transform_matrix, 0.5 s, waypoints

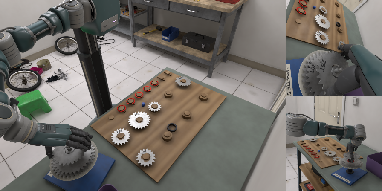R 418 -589 138, 6 -2 -100, 54 84 2, 96, tips 17 -3 125, 23 125 114, 5 113 125, -12 112 120, -28 104 102. Base. Camera 815 -719 653, -42 61 -67, 84 55 -4
matrix: -0.837 0.543 0.064 0.418 0.543 0.840 -0.018 -0.589 -0.064 0.020 -0.998 0.138; gripper: 0.096; thumb: 0.017 -0.003 0.125; index: 0.023 0.125 0.114; middle: 0.005 0.113 0.125; ring: -0.012 0.112 0.120; little: -0.028 0.104 0.102
base: 0.000 0.000 0.000

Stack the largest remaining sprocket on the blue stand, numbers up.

matrix: -0.837 0.543 0.065 0.418 0.543 0.840 -0.018 -0.589 -0.064 0.021 -0.998 0.128; gripper: 0.092; thumb: 0.015 0.009 0.127; middle: 0.005 0.106 0.126; ring: -0.011 0.106 0.122
